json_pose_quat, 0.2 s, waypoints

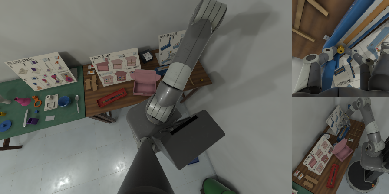R 407 -520 103, 6 -20 -98, 94 34 -1, 21, tips 0 -22 175, 30 118 162, 0 22 177, -30 119 162. Camera -13 127 913, 31 -18 -93, -51 -86 0
{"arm": {"position": [0.407, -0.520, 0.103], "rotation": [0.083, 0.571, 0.814, -0.063], "gripper": 0.021, "thumb": [0.000, -0.022, 0.175], "index": [0.030, 0.118, 0.162], "middle": [0.000, 0.022, 0.177], "ring": [-0.030, 0.119, 0.162]}}

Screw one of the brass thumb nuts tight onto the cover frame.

{"arm": {"rotation": [0.079, 0.610, 0.786, -0.067], "gripper": 0.006, "thumb": [0.000, -0.014, 0.172], "index": [0.030, 0.110, 0.168], "middle": [0.000, 0.005, 0.171], "ring": [-0.030, 0.111, 0.168]}}
